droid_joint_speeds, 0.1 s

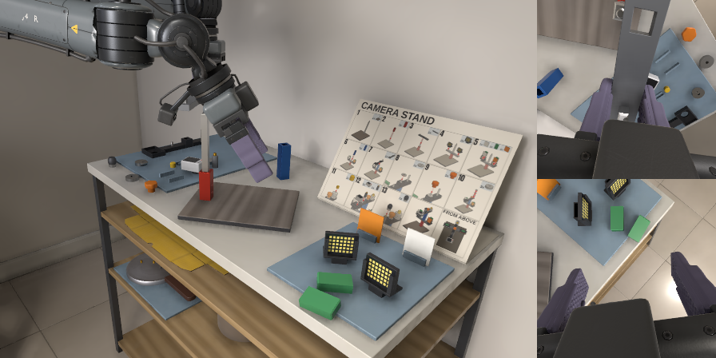R joints -30 -8 20 119 -25 -55 4, 349 -310 277, 53 0 -85, 0 -100 0, 94. L joints -30 -7 0 125 -51 -97 -56, 235 165 289, 0 -1 -100, -97 23 0, 31. Torso joints 760. Base. Camera 310 -936 511, 8 92 -39, 100 -7 4

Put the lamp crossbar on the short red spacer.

[-0.01, 0.00, 0.00, 0.00, 0.00, 0.00, 0.00, 0.00, 0.17, 0.18, -0.12, -0.26, 0.03, 0.12, 0.19, 1.00, 0.000, 0.000, 0.000, 0.00]
